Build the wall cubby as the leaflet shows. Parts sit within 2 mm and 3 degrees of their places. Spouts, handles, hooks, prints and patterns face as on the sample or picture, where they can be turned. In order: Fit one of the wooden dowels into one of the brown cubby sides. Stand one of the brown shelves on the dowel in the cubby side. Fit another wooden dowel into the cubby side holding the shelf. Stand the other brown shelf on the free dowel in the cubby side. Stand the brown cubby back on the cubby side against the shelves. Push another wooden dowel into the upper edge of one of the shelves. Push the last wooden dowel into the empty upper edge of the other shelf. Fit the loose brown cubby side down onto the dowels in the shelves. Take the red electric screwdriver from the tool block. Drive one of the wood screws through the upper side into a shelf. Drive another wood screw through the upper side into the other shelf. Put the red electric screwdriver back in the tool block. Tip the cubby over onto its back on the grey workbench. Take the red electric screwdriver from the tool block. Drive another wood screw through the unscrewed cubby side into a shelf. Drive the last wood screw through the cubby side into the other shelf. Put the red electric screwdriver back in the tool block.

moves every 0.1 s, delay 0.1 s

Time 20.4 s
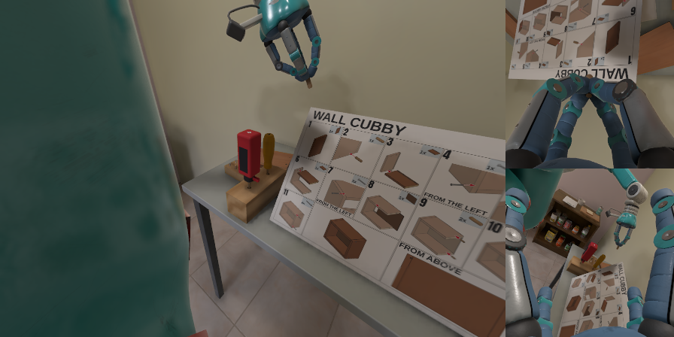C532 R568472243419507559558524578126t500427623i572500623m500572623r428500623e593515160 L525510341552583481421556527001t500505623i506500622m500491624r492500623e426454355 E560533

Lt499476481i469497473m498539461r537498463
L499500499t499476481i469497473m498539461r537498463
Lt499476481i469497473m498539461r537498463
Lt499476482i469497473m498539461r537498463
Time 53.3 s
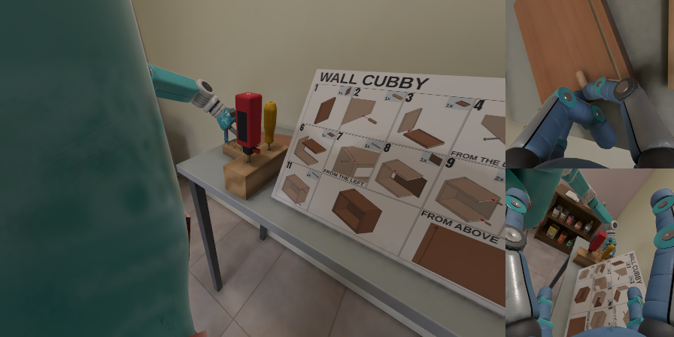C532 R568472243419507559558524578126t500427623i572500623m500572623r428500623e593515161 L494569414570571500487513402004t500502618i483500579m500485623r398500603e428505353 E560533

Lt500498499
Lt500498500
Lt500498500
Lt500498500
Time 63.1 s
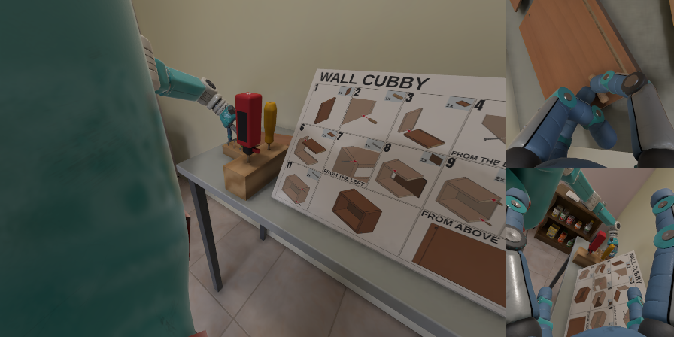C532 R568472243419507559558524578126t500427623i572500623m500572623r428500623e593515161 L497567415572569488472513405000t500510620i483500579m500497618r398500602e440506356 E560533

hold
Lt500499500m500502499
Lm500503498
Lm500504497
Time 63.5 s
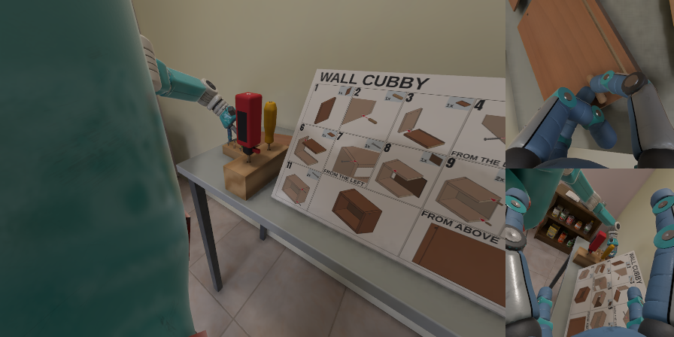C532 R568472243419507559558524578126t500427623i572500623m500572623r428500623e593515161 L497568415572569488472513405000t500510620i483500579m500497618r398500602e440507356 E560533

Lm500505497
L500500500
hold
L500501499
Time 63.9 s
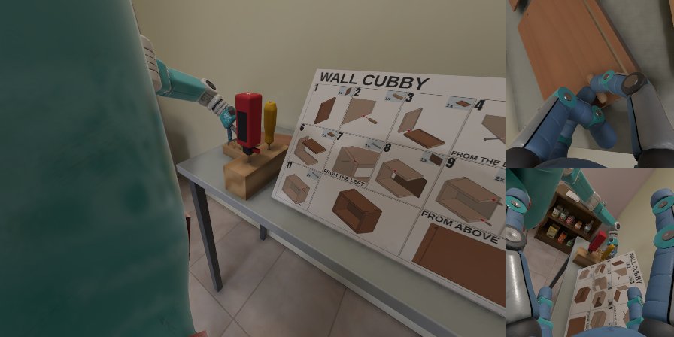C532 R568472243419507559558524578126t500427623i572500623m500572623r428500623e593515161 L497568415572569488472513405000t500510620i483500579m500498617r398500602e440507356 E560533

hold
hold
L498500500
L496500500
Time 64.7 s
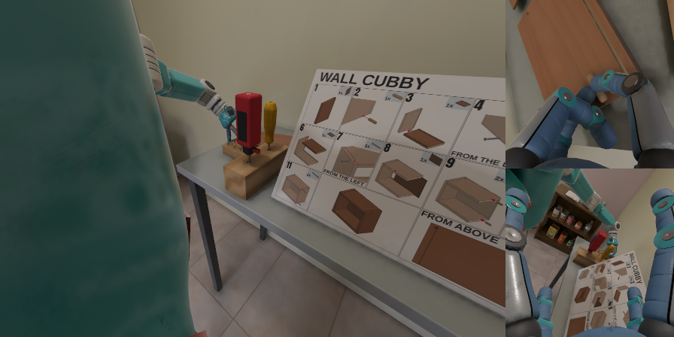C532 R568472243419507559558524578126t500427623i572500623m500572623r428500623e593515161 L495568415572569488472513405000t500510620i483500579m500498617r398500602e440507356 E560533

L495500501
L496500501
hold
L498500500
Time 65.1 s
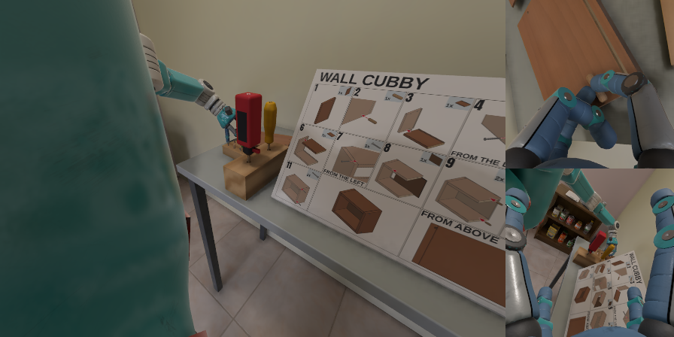C532 R568472243419507559558524578126t500427623i572500623m500572623r428500623e593515161 L494568416572569488472513405000t500510620i483500579m500498617r398500602e441506356 E560533

hold
hold
L499499500
L499497500
L500495500
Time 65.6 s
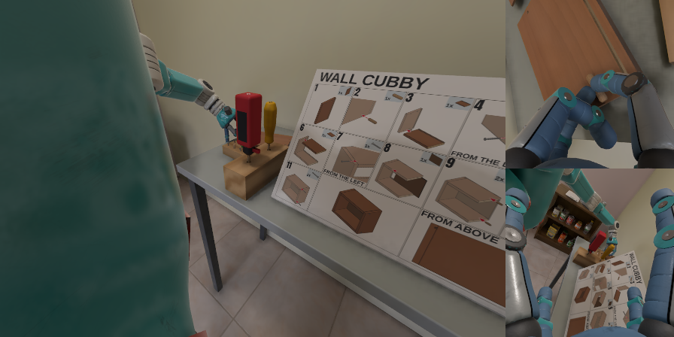C532 R568472243419507559558524578126t500427623i572500623m500572623r428500623e593515161 L494568416572569488472512405000t500510620i483500579m500498617r398500602e440506356 E560533

L500494500
hold
hold
hold
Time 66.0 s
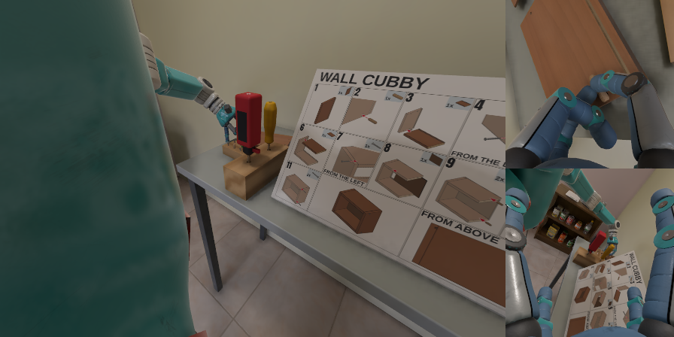C532 R568472243419507559558524578126t500427623i572500623m500572623r428500623e593515161 L494566416572569488472513405000t500510620i483500579m500500617r398500602e439506356 E560533

L501498499499501502500
L502498499499501503500
L502498499499501504500
L502499499499501504500
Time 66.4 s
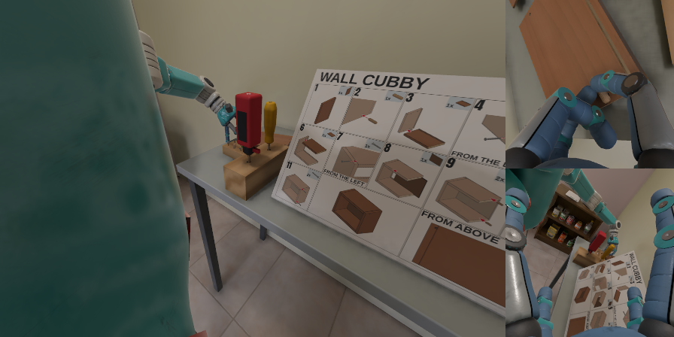C532 R568472243419507559558524578126t500427623i572500623m500572623r428500623e593515161 L494566416569571486471510405000t500510620i483500579m500500617r398500602e441505357 E560533

L502498499500501503500
L502498499500501503500
L501498499499501504500
L502498499499501504500
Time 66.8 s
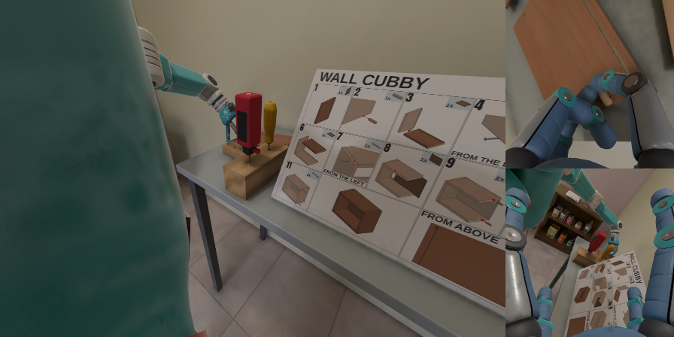C532 R568472243419507559558524578126t500427623i572500623m500572623r428500623e593515161 L495566415565574485469508405000t500510620i483500579m500500617r398500602e442504357 E560533

L502499499499501504500
L502499498499501504500
L503498498499501503500
L502498499500501503500
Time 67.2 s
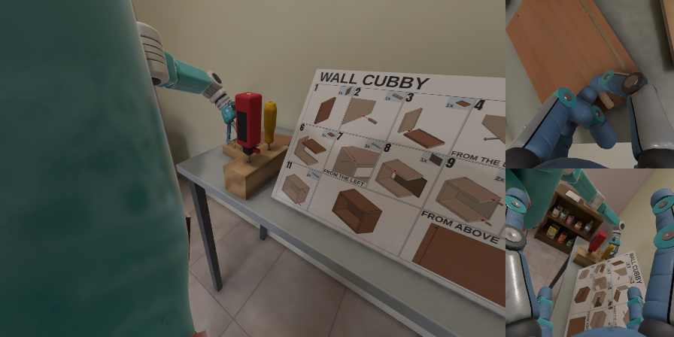C532 R568472243419507559558524578126t500427623i572500623m500572623r428500623e593515161 L496566415560578483467505406000t500510620i483500579m500500617r398500602e444503358 E560533

L502499499499501504500
L502498499499501504500
L502498499499501504500
L502498499500501504500
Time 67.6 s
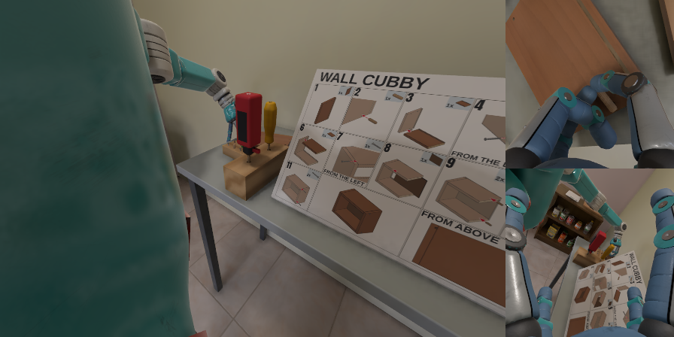C532 R568472243419507559558524578126t500427623i572500623m500572623r428500623e593515161 L497566415555581481465501406000t500510620i483500579m500500617r398500602e447502359 E560533

L502498499500501503500
L502498499499501503500
L502499498499500504500
L503499498499501504500
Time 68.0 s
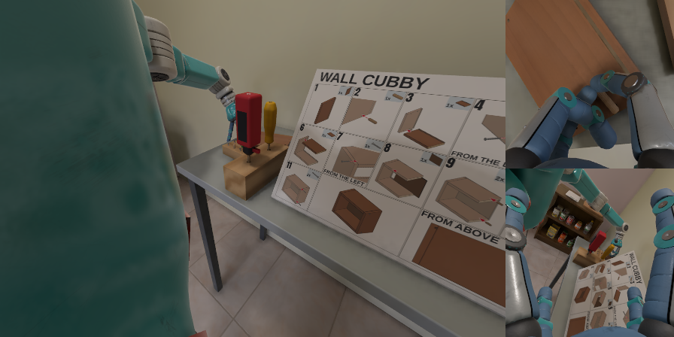C532 R568472243419507559558524578126t500427623i572500623m500572623r428500623e593515161 L498566414551583480464499407000t500510620i483500579m500500617r398500602e449501359 E560533

L502499499499501504500
L502498499499501503500
L502498499499501503500
L502499499499501504500
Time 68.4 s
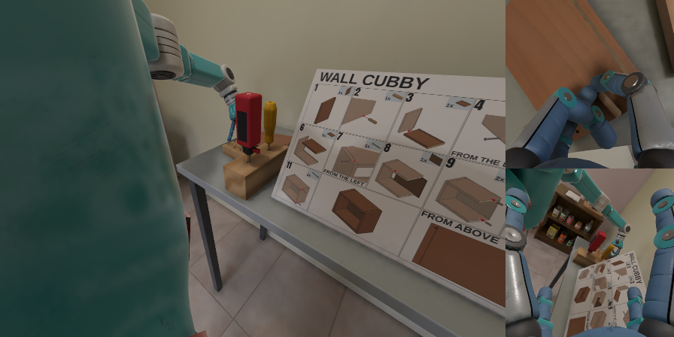C532 R568472243419507559558524578126t500427623i572500623m500572623r428500623e593515161 L499566414546586477463495407000t500510620i483500579m500500617r398500602e453500360 E560533

L502500498500501504500
L502501499500501503500
L500503499
L500504499
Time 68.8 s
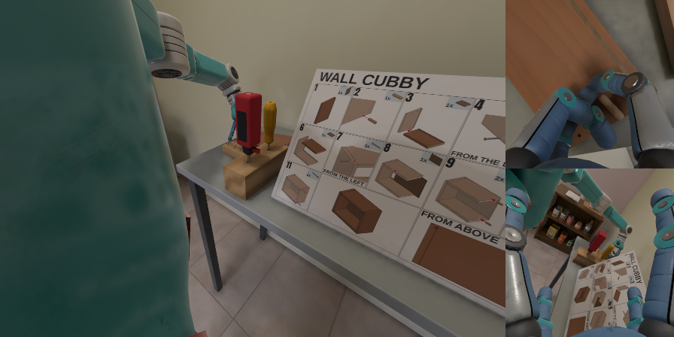C532 R568472243419507559558524578126t500427623i572500623m500572623r428500623e593515161 L500567414541588476462493408000t500510620i483500579m500500617r398500602e457500360 E560533

hold
hold
hold
L498499500
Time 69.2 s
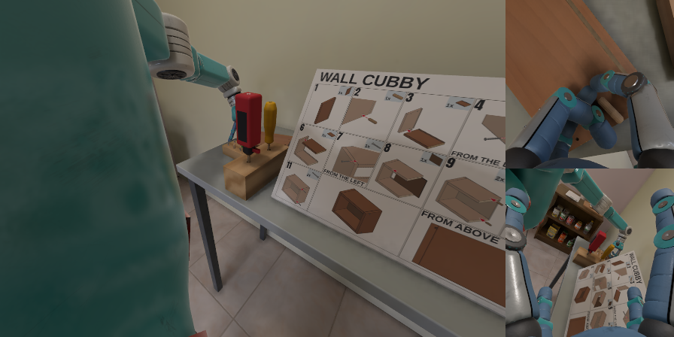C532 R568472243419507559558524578126t500427623i572500623m500572623r428500623e593515161 L500568413541588477462493408000t500510620i483500579m500500617r398500602e457500360 E560533

L497499501
L497499501
L497499500
L497499500
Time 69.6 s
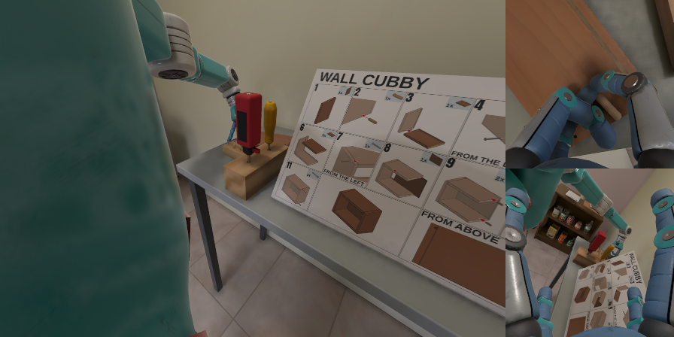C532 R568472243419507559558524578126t500427623i572500623m500572623r428500623e593515161 L499569414541588477462493408000t500510620i483500579m500500617r398500602e458500360 E560533

L496498501
L497498501
L497499500
L497499500
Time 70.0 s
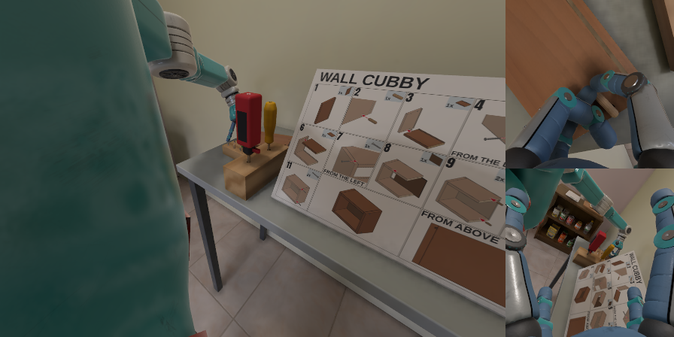C532 R568472243419507559558524578126t500427623i572500623m500572623r428500623e593515161 L498568414541588477462493408000t500510620i483500579m500500617r398500602e458500360 E560533

L496499500
hold
hold
L500498500
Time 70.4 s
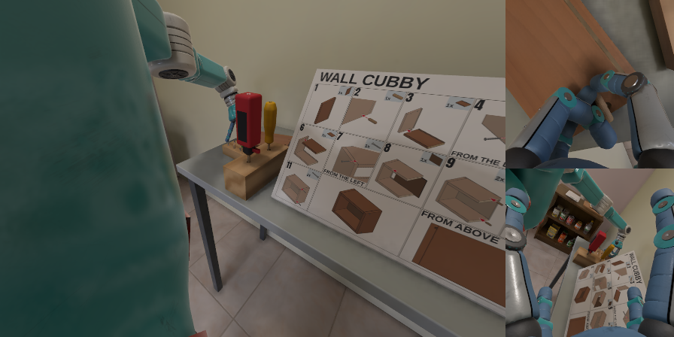C532 R568472243419507559558524578126t500427623i572500623m500572623r428500623e593515161 L497569415541588477462493408000t500510620i483500579m500500617r398500602e458500360 E560533

hold
hold
L498499500
L498499501
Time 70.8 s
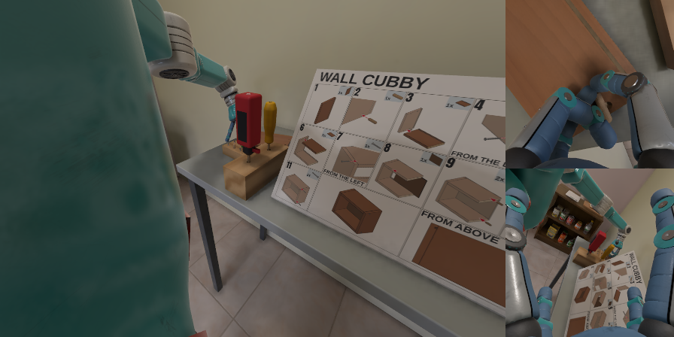C532 R568472243419507559558524578126t500427623i572500623m500572623r428500623e593515161 L497568415541588477462493408000t500510620i483500579m500500617r398500602e459500360 E560533

L498499501
L498499501e516497500
L498498501
L498498500
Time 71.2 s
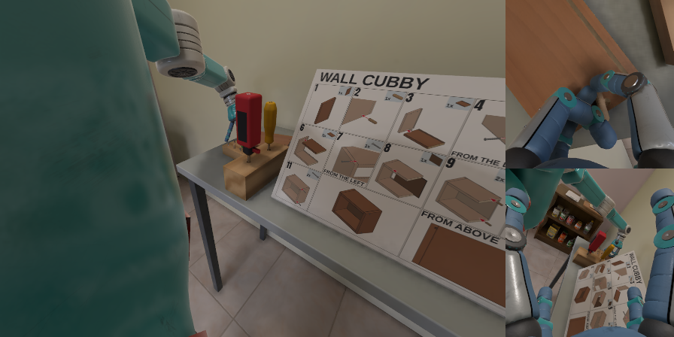C532 R569472243419507559558524578126t500427623i572500623m500572623r428500623e593515161 L496568415542588477462494408000t500510620i483500579m500500617r398500602e464499360 E560533

hold
hold
L499498500
hold
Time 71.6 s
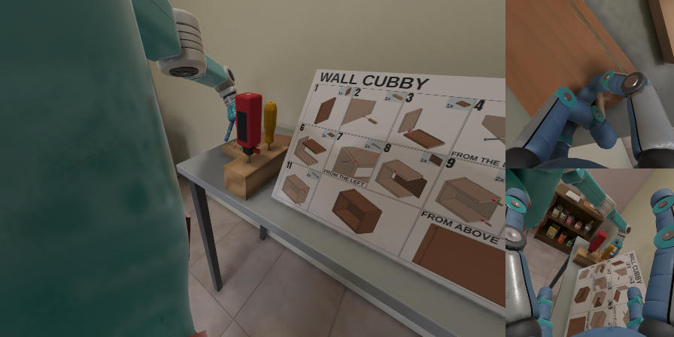C532 R568472243419507559558524578126t500427623i572500623m500572623r428500623e593515161 L496568416541588477462493408000t500510620i483500579m500500617r398500602e463499360 E560533

hold
L500496500e494499501
L501491500e487497502
L498486501e480494503
L495480502
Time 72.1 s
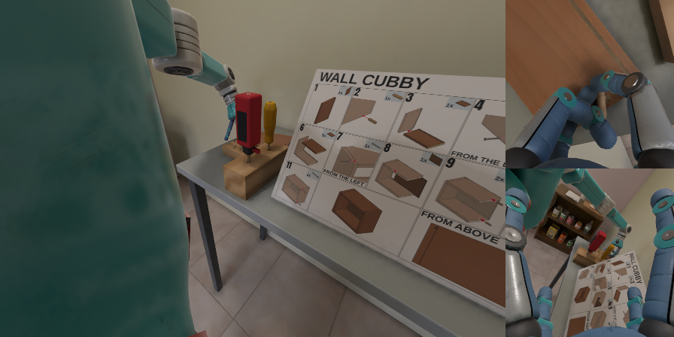C532 R569472243419507559558524578126t500427623i572500623m500572623r428500623e593515161 L496566416541588476462493408000t500510620i483500579m500500617r398500602e459497361 E560533

L493479502
L495480502
L497488501
hold
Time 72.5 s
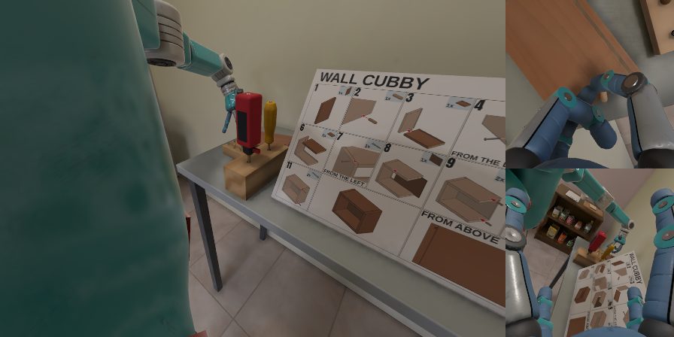C532 R568472243419507559558524578126t500427623i572500623m500572623r428500623e593515161 L494558417541588477462493408000t500510620i483500579m500500617r398500602e452493362 E560533

hold
Lt500507502i509500521m500488504r527500519
Lt500524504i547500543m500470506r564500522
Lt500532503i552500540m500459506r550500518
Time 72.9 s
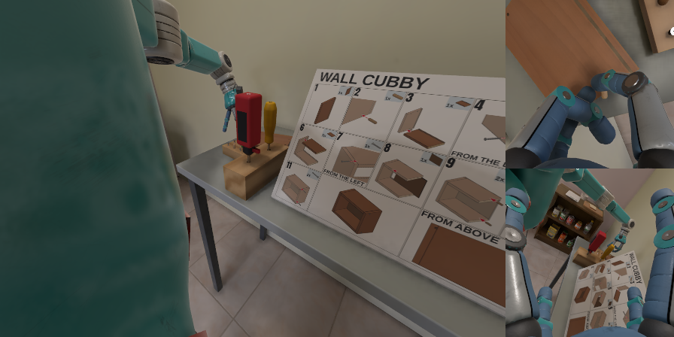C532 R568472243419507559558524578126t500427623i572500623m500572623r428500623e593515161 L494558417541588476462493408013t500517622i491500598m500491620r420500619e452493362 E560533

Lt500530502i554500525m500458504r527500505
Lt500529499i540500508m500467502r496500498
Lt500529499i541500502m500469500r483500499
Lt500523500i530500501m500476500r484500500
